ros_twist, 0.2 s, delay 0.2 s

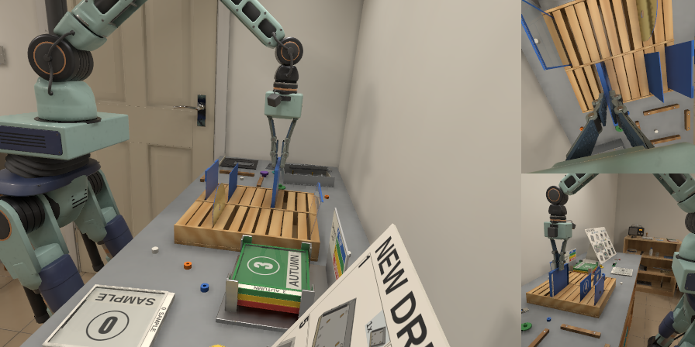R 577 98 962, 0 1 -100, -100 -2 0, 8. Base. Camera 628 -742 1178, -11 95 -29, 99 14 7

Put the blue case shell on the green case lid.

twist: {linear: {x: -0.007, y: -0.013, z: 0.240}, angular: {x: 0.17, y: 0.02, z: -0.39}}
gripper: {position: 0.000}
cmd_vel: {linear: {x: 0.000, y: 0.000}, angular: {z: 0.00}}
